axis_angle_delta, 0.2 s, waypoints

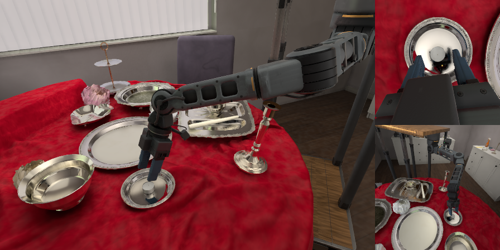R 861 -513 78, 35 -22 -91, -50 -86 1, 56. Camera 1264 -167 535, -77 -38 -51, -42 91 -5

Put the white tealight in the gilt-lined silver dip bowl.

position: -0.1 -0.1 0.0; rotation: -0.19 -0.77 0.60 0.1
